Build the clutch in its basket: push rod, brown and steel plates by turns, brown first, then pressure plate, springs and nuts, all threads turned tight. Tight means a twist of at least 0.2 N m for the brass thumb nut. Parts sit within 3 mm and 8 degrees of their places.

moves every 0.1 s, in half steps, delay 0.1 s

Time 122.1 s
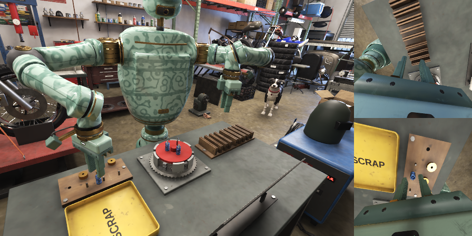C525 R446600351500600499413501548029e385530389 L551569421499600502511502401034e601521473

R502536501498500499500
R499520502
hold
hold
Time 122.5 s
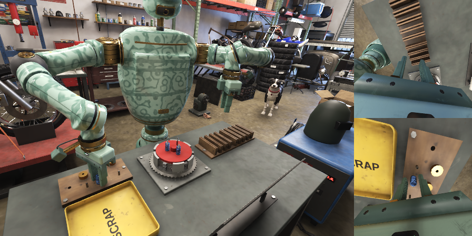C525 R446607351501600499412501548029e386533388 L551569421499600502511502401034e601521473

R500500500
R500500500500500500471
hold
hold
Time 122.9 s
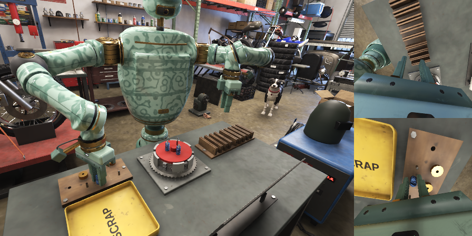C525 R446608351501600499412501548014e386533388 L551569421499600502511502401034e601521473

hold
R499494502
R501468503
R507442503500498500500
R528430517500494500500
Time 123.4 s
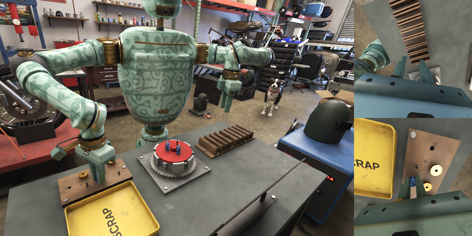C525 R447605351501600498412501548014e386532389 L551569421499600502511502401034e601521473

R552432531502492501500
R573444543502488501500
R586458549502486501500e552476477
R587464551502484501500
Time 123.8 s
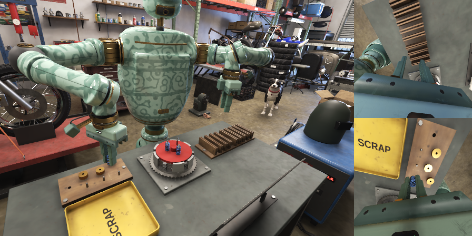C525 R457591357501600499409501542014e390526386 L551569421499600502511502401034e601521473

R589464552501484498500
R589466552501486498500
R587468551502486501500
R589472550502484501500
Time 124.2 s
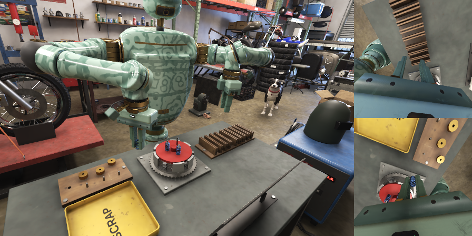C525 R476583368500600499405501532014e404522382 L551569421499600502511502401034e601521473

R590478553501484498500
R589486552501486498500
R583494550500486500500
R561508535500490500500
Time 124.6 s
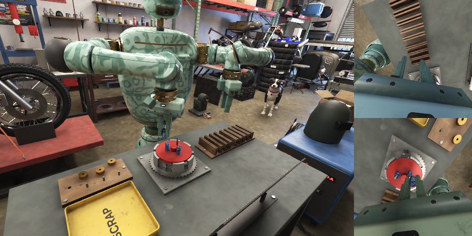C525 R495579380500600500402500521014e423520380 L551569421499600502511502401034e601521473

R537516521501494498500
R514512508
R501504503
hold
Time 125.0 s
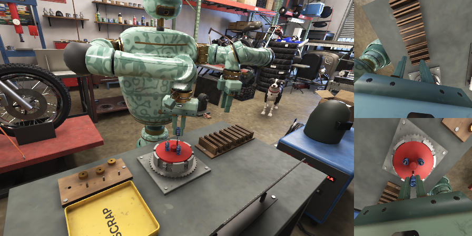C525 R505581385500600501401500516014e432522381 L551569421499600502511502401034e601521473

hold
R499502502498500499500
R499508502
R499520502
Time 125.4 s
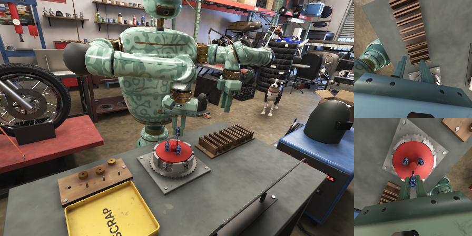C525 R505581385501600500401500516014e432522380 L551569421499600502511502401034e601521473

R499530502
R499536502
R498536499
R500532500
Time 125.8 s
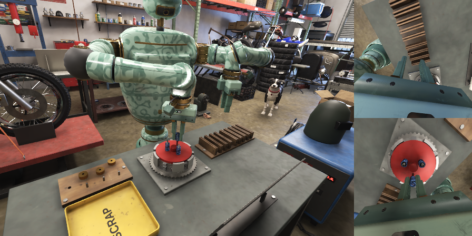C525 R505587386501600500401501516014e432525380 L551569421499600502511502401034e601521473

R499524502
R499514502
R500504500500500500510
R500500500500500500509
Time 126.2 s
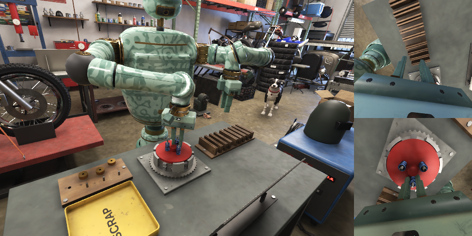C525 R505593386501600500401501516014e432529381 L551569421499600502511502401034e601521473

hold
hold
R499494502
R499470502
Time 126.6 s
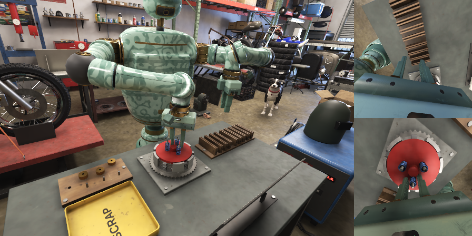C525 R505593386501600500401501516023e432529381 L551569421499600502511502401034e601521473

R496446500500498500500
R477444497500488500500
R456454491499478502515
R440474487499470502500
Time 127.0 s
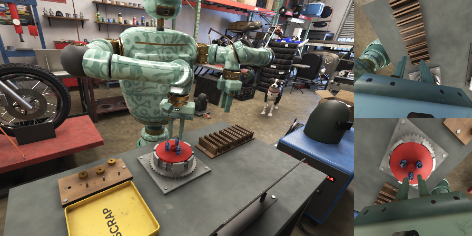C525 R501583385501600500400501509023e430523380 L551569421499600502511502401034e601521473

R434492486500466500500
R431500487500466500500
R433502488500466500500
R433508488500464500500
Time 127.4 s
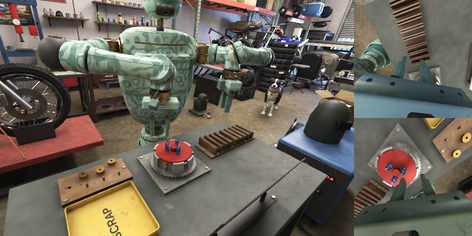C525 R487581382501600499401501484038e416520380 L551569421499600502511502401034e601521473

R434512486499464502500
R434516486499466502500
R434516486500466500500
R433518488500464500500
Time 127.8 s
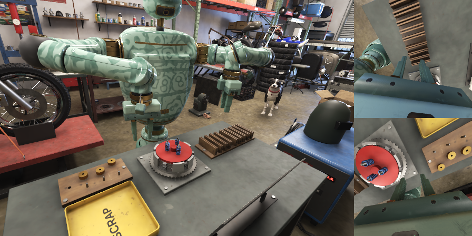C525 R473584378501600499409500459038e402519382 L551569421499600502511502401034e601521473

R433518488499464502500
R436518487499466502500
R436518487500466500500
R438526488500466500500
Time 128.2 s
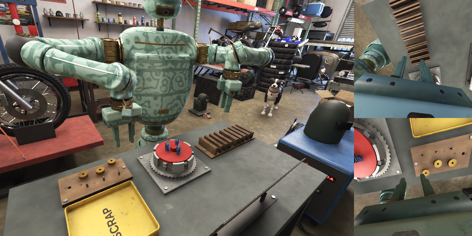C525 R458588375501600499423500436038e389520387 L551569421499600502511502401034e601521473

R444536488499470502500
R464540493499482502500
R486536498500494500500
R497520501500498500500
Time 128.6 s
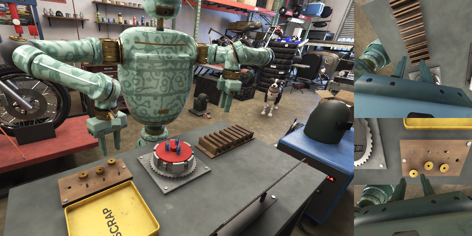C525 R449596373501600498436499423038e380523391 L551569421499600502511502401034e601521473

R499506502
hold
hold
R500522500
R498542499e506510496
